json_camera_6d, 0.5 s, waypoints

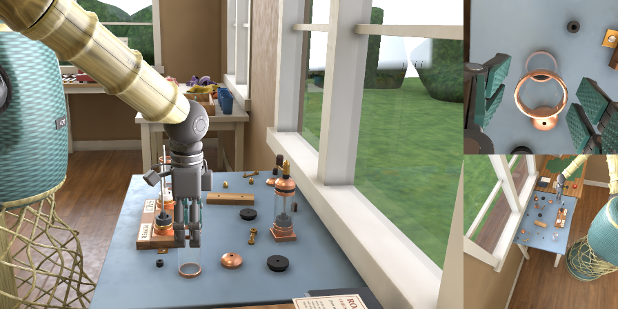R -89 158 867, -1 96 30, -3 -30 95, 70. Base. Camera 1310, 1 -95 -30
{"arm": {"position": [-0.089, 0.158, 0.867], "rotation": [-1.000, 0.001, -0.027, -0.026, -0.296, 0.955], "gripper": 0.070}, "base": [0.000, 0.000, 0.000]}

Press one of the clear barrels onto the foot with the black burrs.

{"arm": {"position": [-0.089, 0.158, 0.867], "rotation": [-1.000, 0.002, -0.026, -0.026, -0.296, 0.955], "gripper": 0.024}, "base": [0.000, 0.000, 0.000]}
